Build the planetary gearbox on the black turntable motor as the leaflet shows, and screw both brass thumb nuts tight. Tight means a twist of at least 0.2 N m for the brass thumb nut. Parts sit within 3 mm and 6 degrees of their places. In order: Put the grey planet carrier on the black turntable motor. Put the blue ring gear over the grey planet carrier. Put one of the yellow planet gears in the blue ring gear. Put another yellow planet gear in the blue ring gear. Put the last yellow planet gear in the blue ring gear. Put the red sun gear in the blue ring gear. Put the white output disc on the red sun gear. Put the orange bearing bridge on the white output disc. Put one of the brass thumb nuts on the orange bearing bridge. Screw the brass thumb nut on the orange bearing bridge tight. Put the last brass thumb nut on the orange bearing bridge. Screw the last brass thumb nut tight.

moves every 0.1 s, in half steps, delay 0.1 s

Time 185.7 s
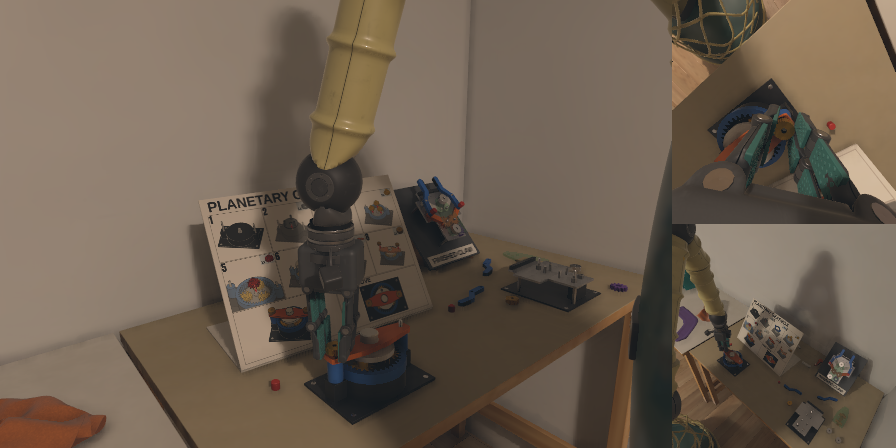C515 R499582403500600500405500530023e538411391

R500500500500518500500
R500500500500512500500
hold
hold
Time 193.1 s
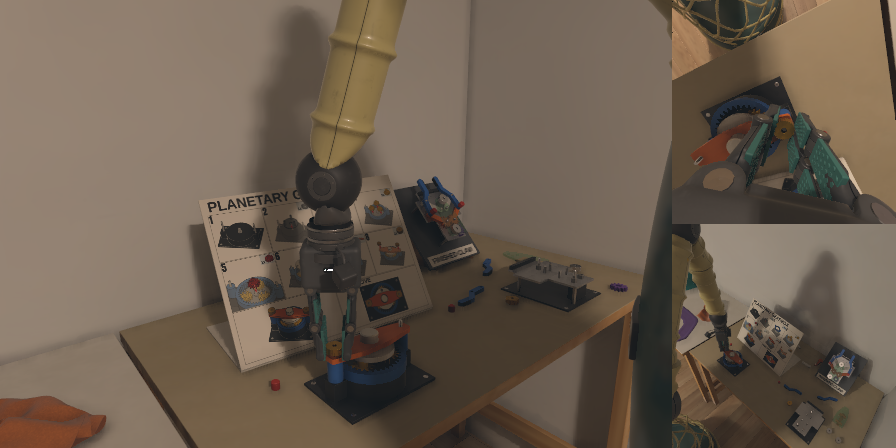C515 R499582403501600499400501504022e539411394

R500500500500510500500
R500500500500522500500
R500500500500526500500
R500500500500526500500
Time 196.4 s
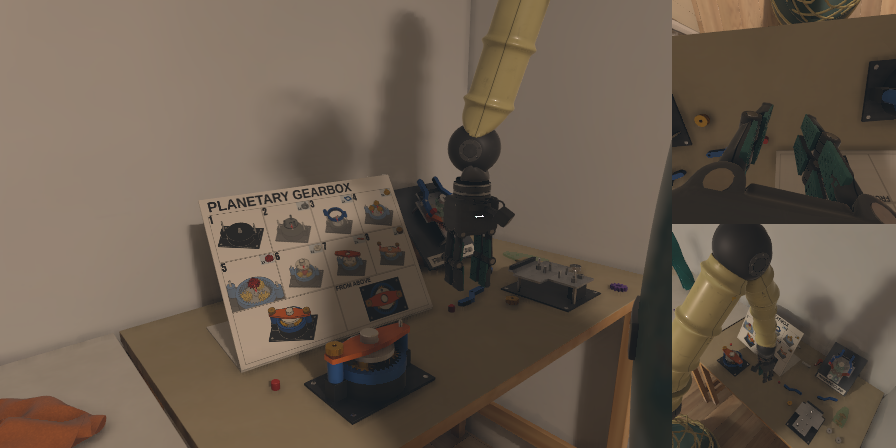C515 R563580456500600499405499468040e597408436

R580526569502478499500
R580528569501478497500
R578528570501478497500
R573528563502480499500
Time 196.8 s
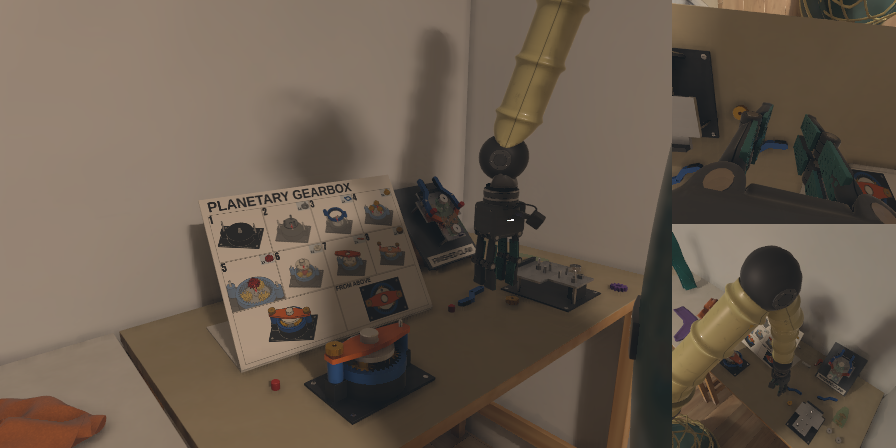C515 R579585469499600499411499455040e611413444

R565526556504482498500
R548518542504488498500e538522520
R527510525501492497500
R512502512
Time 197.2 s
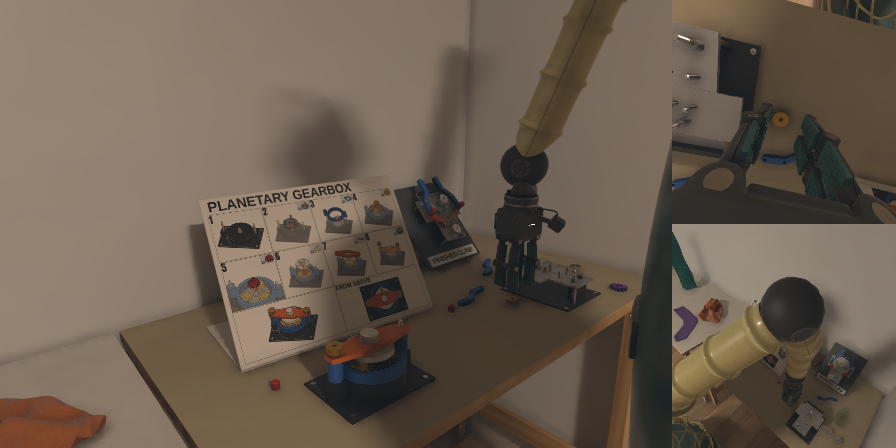C515 R591591480499600499417499444040e628421452

hold
R500498500502500499500
hold
R499500498500500500493
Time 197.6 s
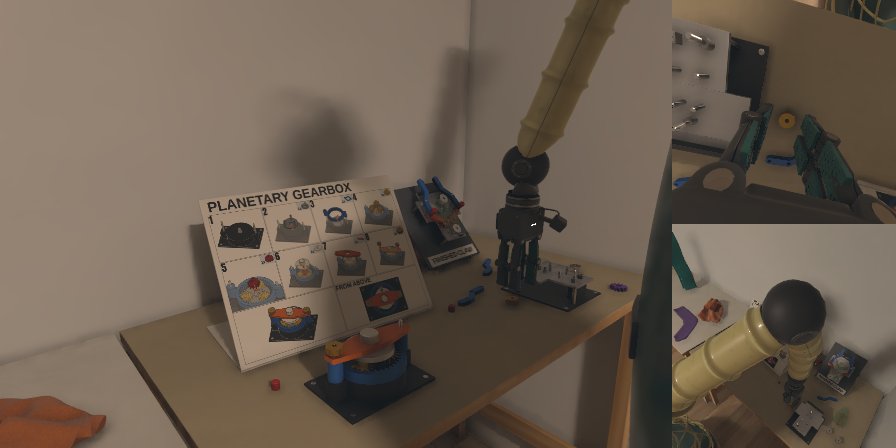C515 R592591481500600500418500443040e627421452

R495510498
R492520497
R492532497
R495538498
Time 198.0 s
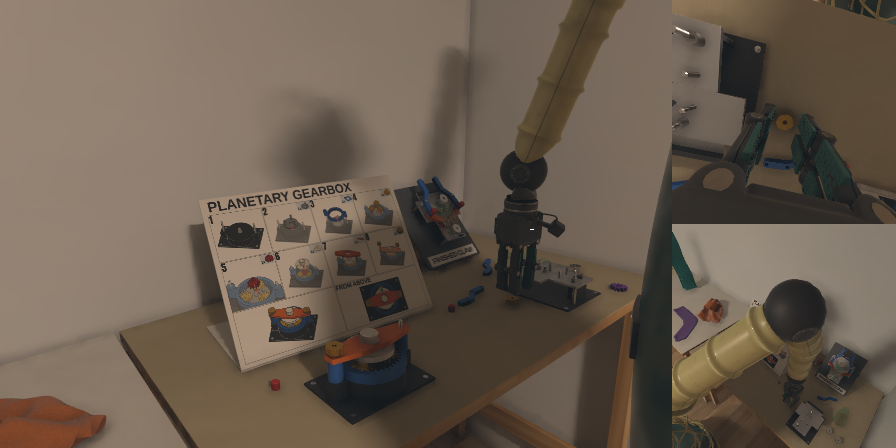C515 R591594480500600500417500444033e624423453

R499530498
R500514500
R500504500
R499500498
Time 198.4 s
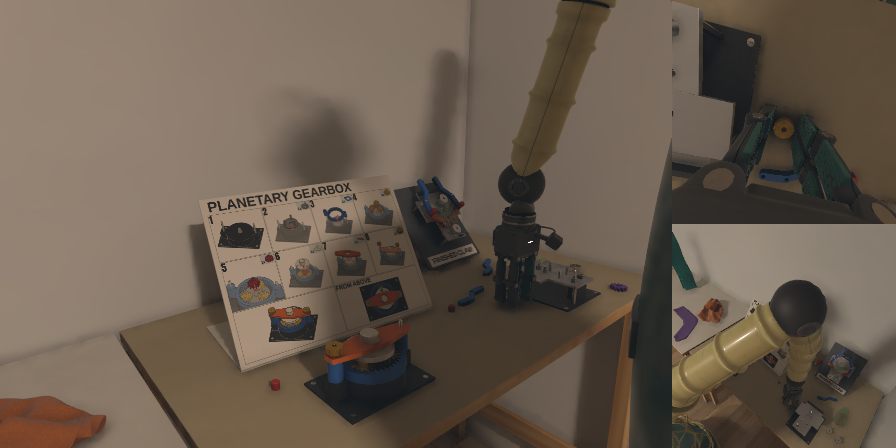C515 R591600480500600500417500444033e618426457

hold
R500498500500500500467
hold
hold
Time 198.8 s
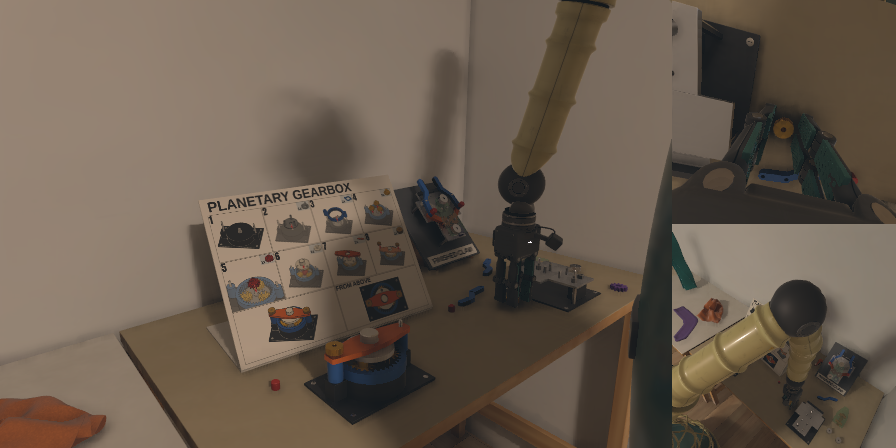C515 R591600480500600500418500443023e618426457

R499500498
hold
hold
R499484498
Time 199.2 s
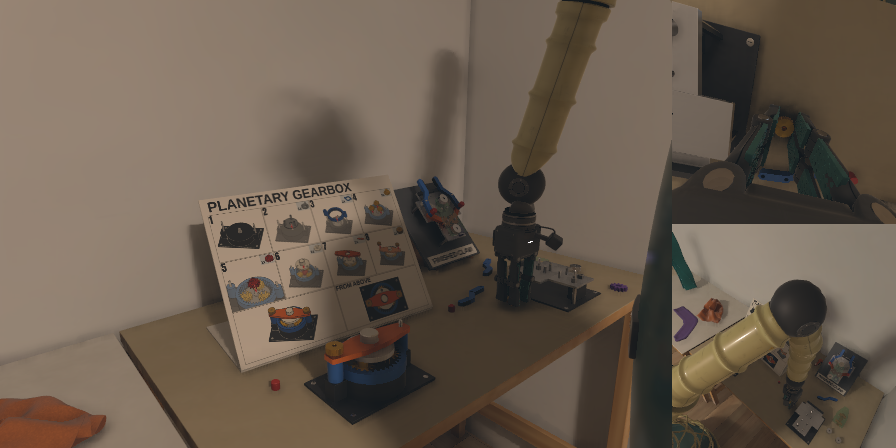C515 R591600480500600500417500443022e618426457

R499466498500498500500
R496440495502494499500e550466464
R488422488502486499500e562458452
R471428471500466500500e550462455
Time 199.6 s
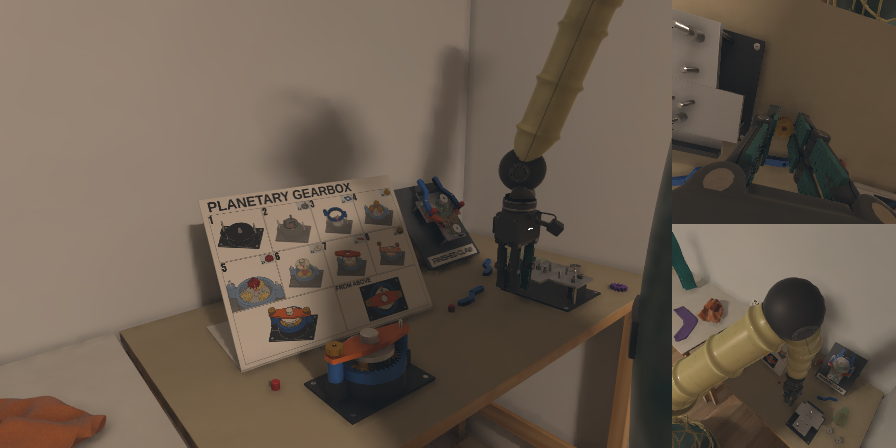C515 R589588479500600501421500439022e627419450

R453444455499446498500e515468465
R438458445499430498500e489474472
R431466441499424498500e495486485
R432474437498422501500
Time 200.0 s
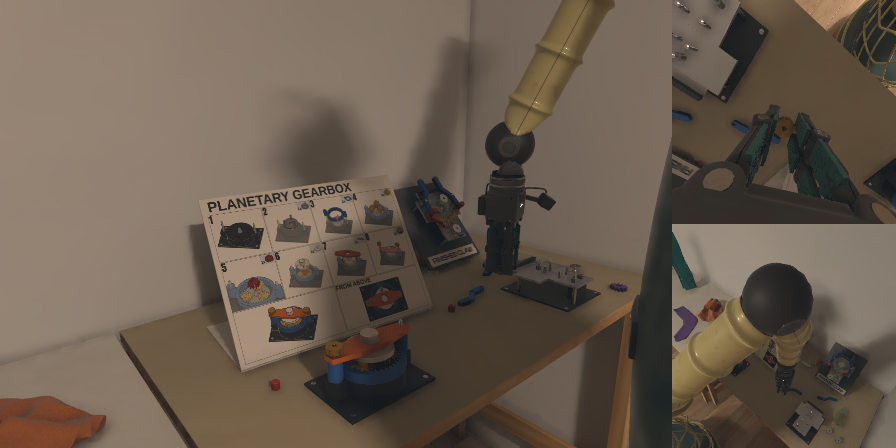C515 R579578470500600501453501412022e628414444

R432478439498422501500
R432482439500420500500e505512511
R430482438500420500500
R432482439498422501500
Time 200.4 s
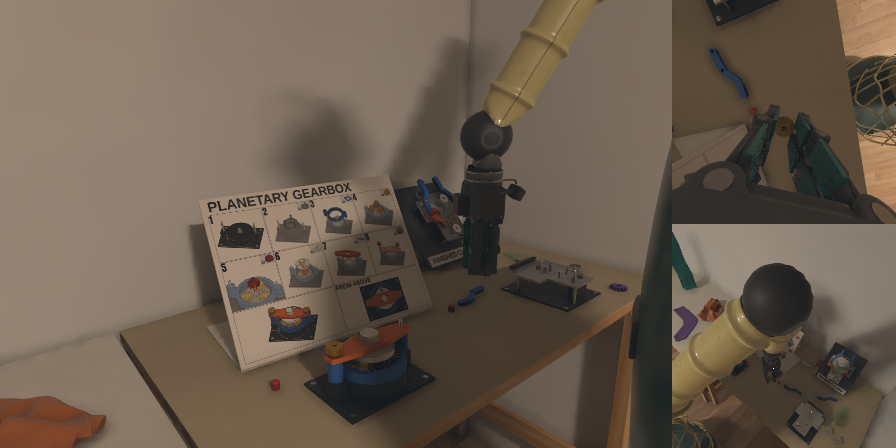C515 R564573456500600501512501401022e628414444

R432482439497422499500e494522525
R431482439498422501500e486524526
R430484438498422501500e477522526
R432488437498422501500e466524527
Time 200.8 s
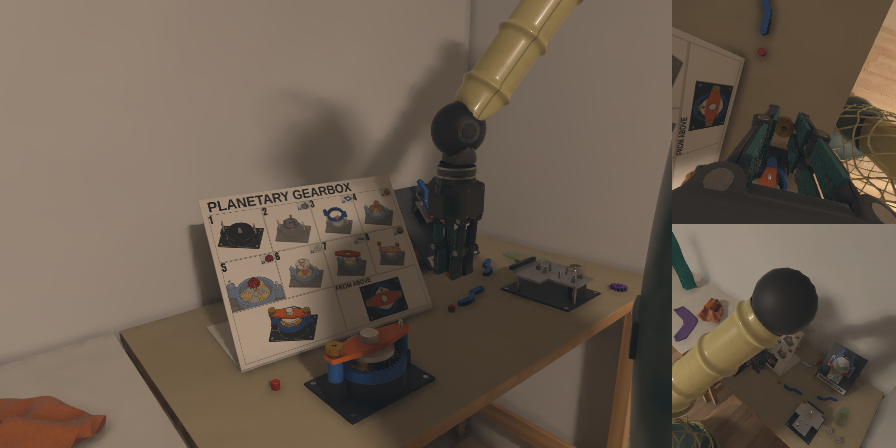C515 R549569443500600501566500425022e624417448

R432494439500422500500e455524527
R431498439500422500500e445526525
R431506439498424501500
R441522448498434501500
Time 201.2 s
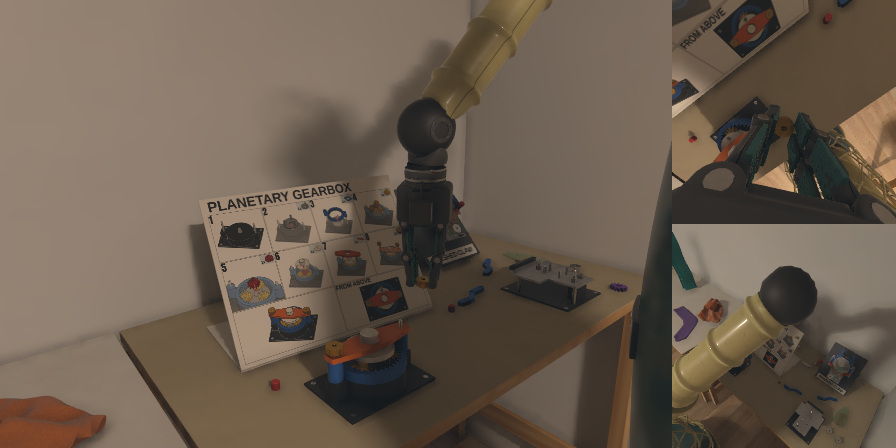C515 R534568430501600501597500476022e613421453

R456538461498448501500
R474538477498470501500
R490530492498490501500
R499516498498498501500
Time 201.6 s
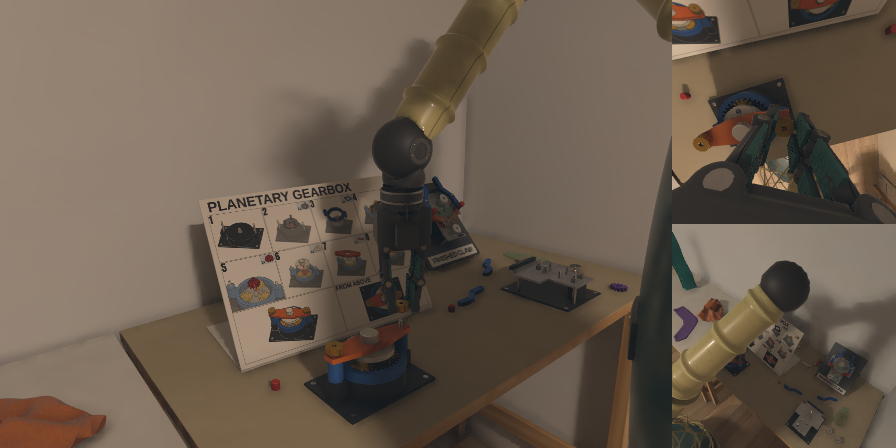C515 R525575423501600501600499509022e597426455

R500506500
hold
hold
R499500498
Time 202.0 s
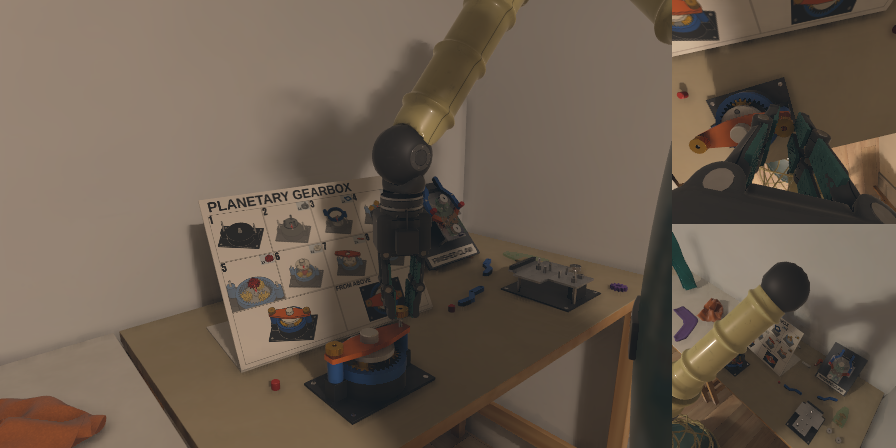C515 R525577423500600500600500509022e596427456

hold
R499502498
R499504498
R499506498
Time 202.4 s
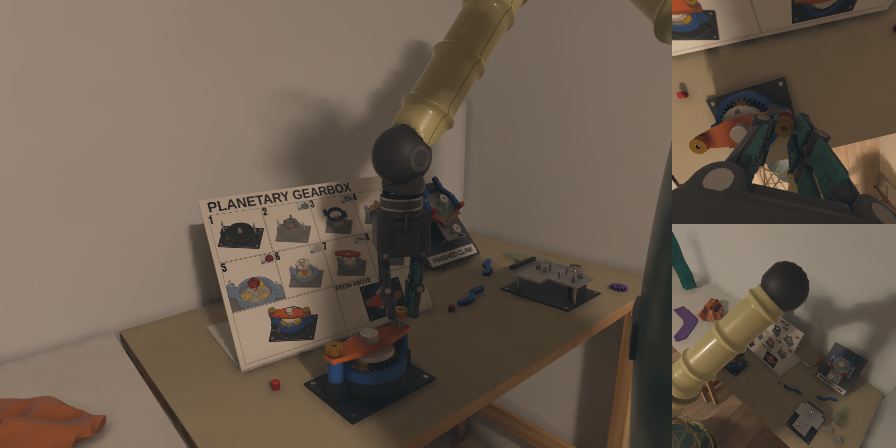C515 R525577423500600500600500509022e595427456

R499508498e495506504
R500510500e494508505
R500510500e493506503
R499510498
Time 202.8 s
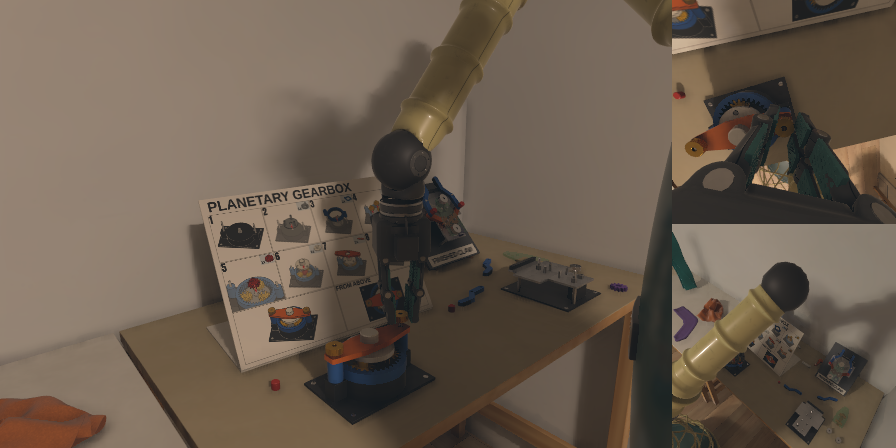C515 R525579423500600500600500509022e594428457

hold
R500500500
hold
hold
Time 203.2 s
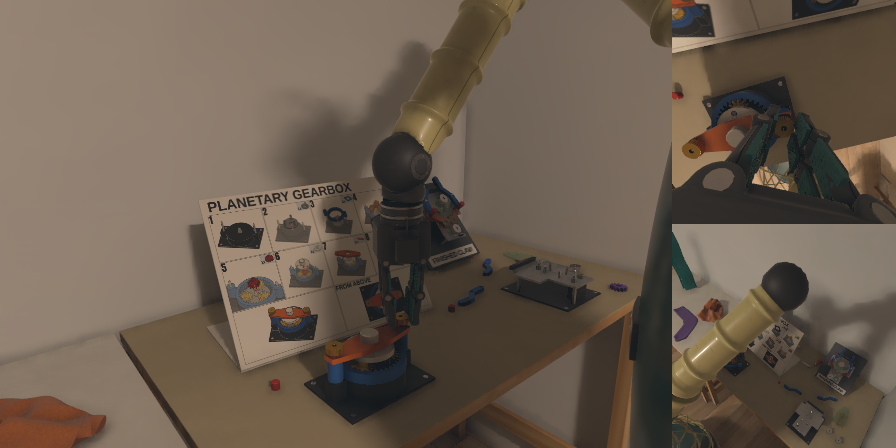C515 R525580423500600500600499509022e593429457

R497500499
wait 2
R497500499501546502500
R497500499501592502500e473468464
R497500499501606502500
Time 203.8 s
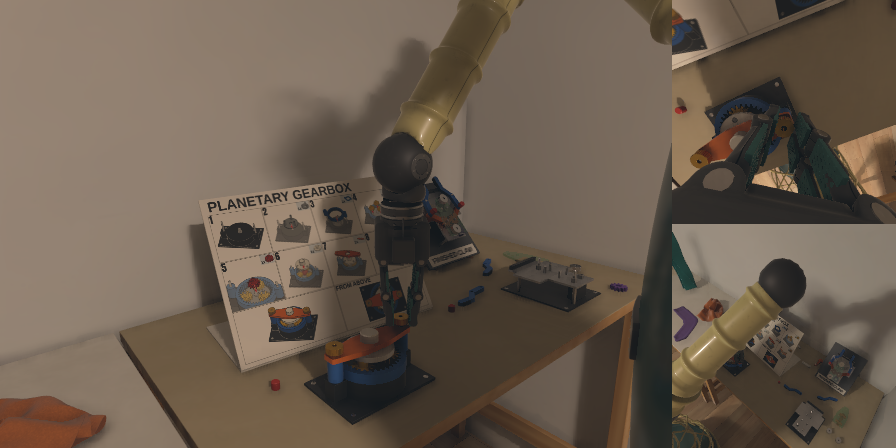C515 R525580423500600500597500475022e590425453

R497500499499606503500
R497500499499608503500e455460444
R497500499500608500500
R497500499500608500500
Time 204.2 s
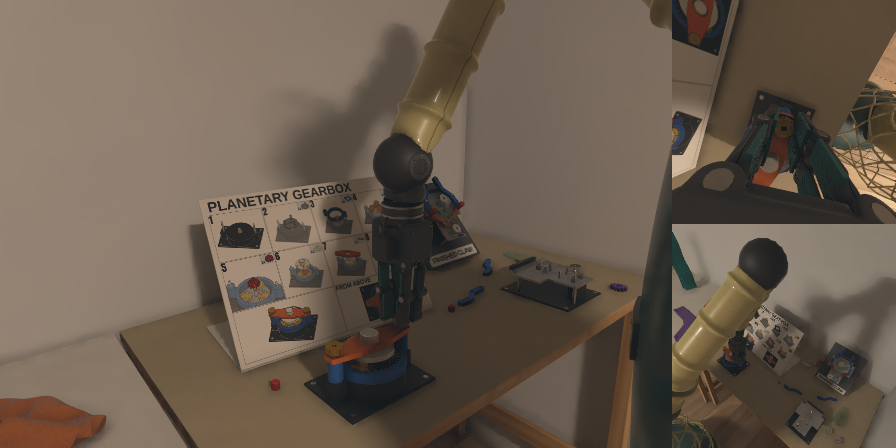C515 R525580423500600500556500417022e584419445

R497498499501606502500e444462425
R497498499501606502500
R497498499500608500500
R497498499500608500500
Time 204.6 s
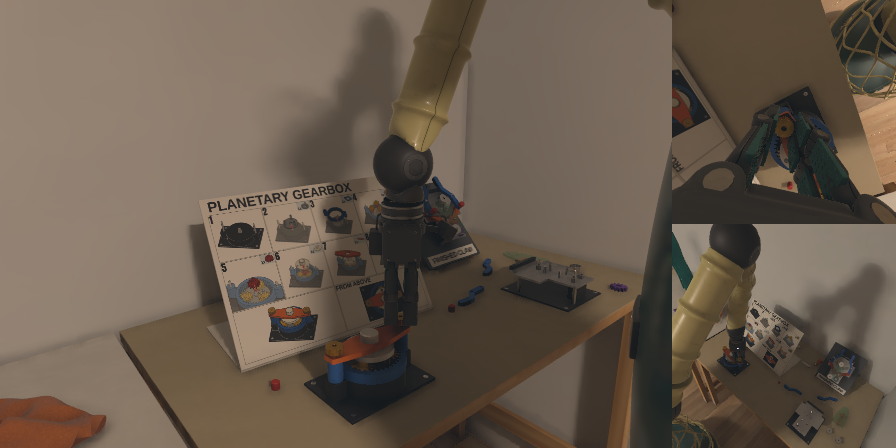C515 R525580423500600500478500402022e572411430

R497498499500606500500
R497498499501606502500e461488443
R497498497501608502500
R497498497501608502500
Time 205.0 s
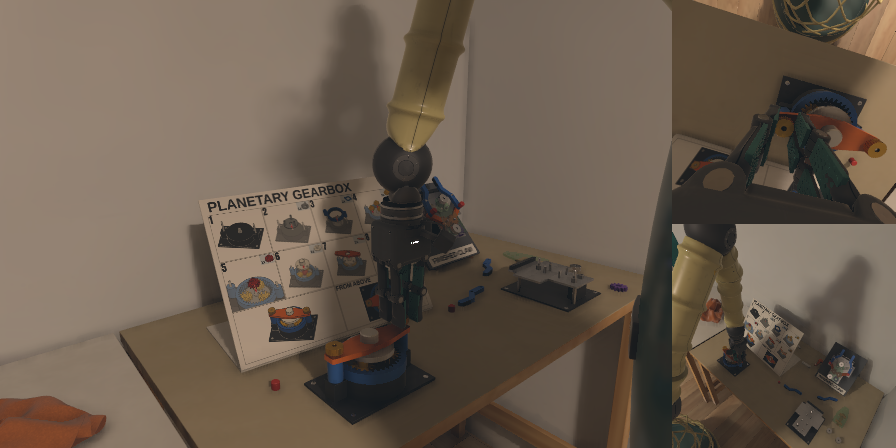C515 R525580423500600500414500450022e562407417

R497498497501606502500
R497498497499606503500
R497498497499608503500
R497498497499608503500
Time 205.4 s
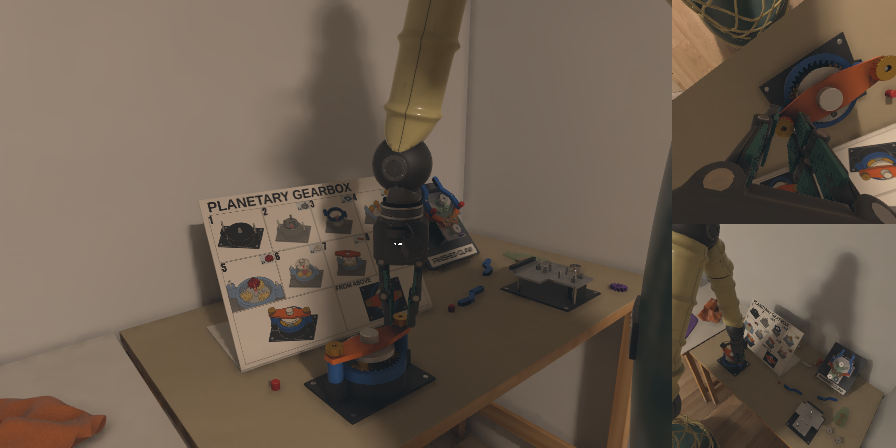C515 R525580423500600500404500529022e555406407

R497498497501606502500e479500468
R497498497501606502500
R497500497499608503500
R497500497499608503500
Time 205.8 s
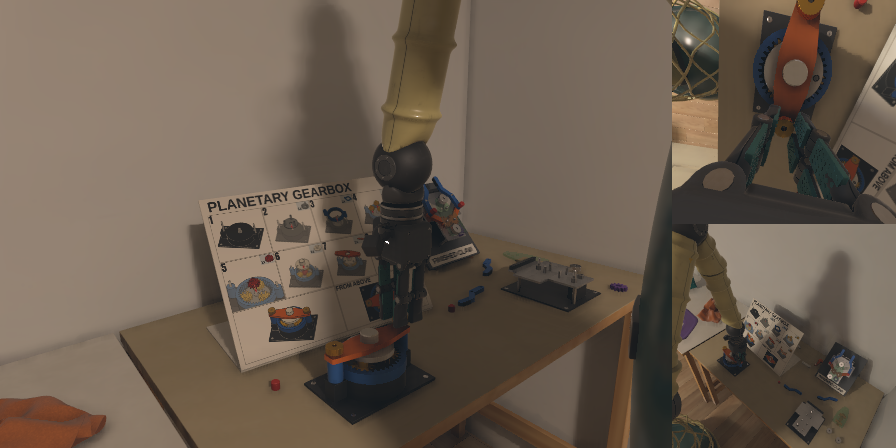C515 R525580423500600500456500590022e550406400

R497500497500606500500
R497500497500606500500
R497500497501608502500
R497500497499608503500e473508455
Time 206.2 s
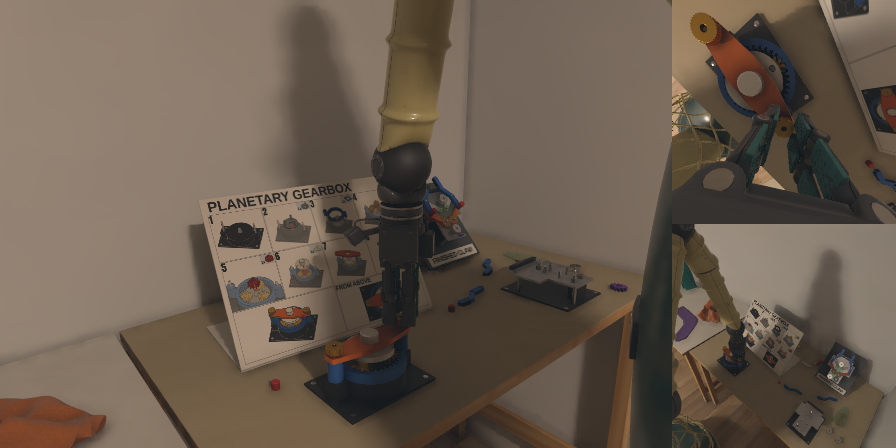C515 R525580423500600500546500589022e541408388

R497500497499598503500e473510455
R497500497501560502500e482506471
R497500497500522500500
hold
